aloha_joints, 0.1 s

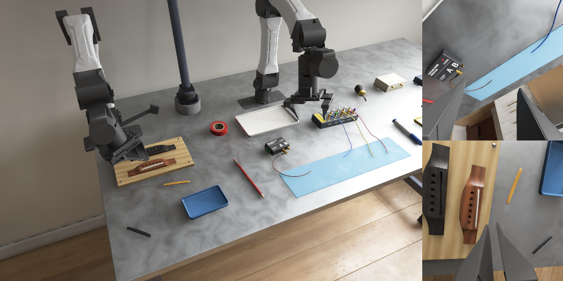R joints -1 -17 131 54 75 68, 286 -224 87, 22 25 -94, 89 35 29, 12. L joints 7 -10 115 53 91 -42, 349 299 124, 38 -3 -93, 69 67 27, 75. Camera 903 -265 699, -68 27 -68, 38 93 0
[0.115, -0.181, 2.004, 0.930, 1.589, -0.731, 1.00, -0.026, -0.299, 2.282, 0.939, 1.317, 1.180, 0.16]

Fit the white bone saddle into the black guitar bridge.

[0.115, -0.181, 2.004, 0.930, 1.589, -0.731, 1.00, -0.020, -0.297, 2.352, 0.925, 1.276, 1.386, 0.16]
